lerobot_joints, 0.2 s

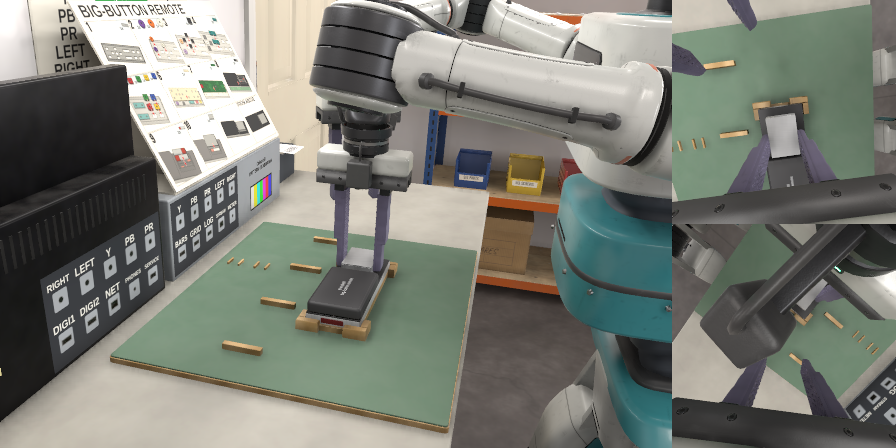R joints 111 39 -107 104 -76 83 123, 446 -167 961, 0 0 -100, 88 48 0, 56. L joints 100 6 -103 92 99 -78 -7, 406 -33 899, 0 0 -100, -100 3 0, 44. Torso joints 346. Base. Camera 258 773 1267, 21 -91 -36, -97 -24 3
{"right_j1.pos": 110.5, "right_j2.pos": 38.8, "right_j3.pos": -107.1, "right_j4.pos": 104.2, "right_j5.pos": -75.6, "right_j6.pos": 82.6, "right_j7.pos": 123.4, "right_grip.pos": 44, "left_j1.pos": 99.6, "left_j2.pos": 6.4, "left_j3.pos": -102.9, "left_j4.pos": 92.5, "left_j5.pos": 99.2, "left_j6.pos": -78.1, "left_j7.pos": -7.4, "left_grip.pos": 34, "t1.pos": 345.5, "forward.pos": 0.0, "left.pos": 0.0, "turn_left.pos": 0.0}

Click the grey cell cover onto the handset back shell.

{"right_j1.pos": 110.4, "right_j2.pos": 38.8, "right_j3.pos": -107.1, "right_j4.pos": 103.9, "right_j5.pos": -75.6, "right_j6.pos": 82.6, "right_j7.pos": 123.1, "right_grip.pos": 44, "left_j1.pos": 98.5, "left_j2.pos": 5.9, "left_j3.pos": -103.7, "left_j4.pos": 91.9, "left_j5.pos": 98.3, "left_j6.pos": -77.5, "left_j7.pos": -7.4, "left_grip.pos": 27, "t1.pos": 345.2, "forward.pos": -0.1, "left.pos": 0.0, "turn_left.pos": 0.0}
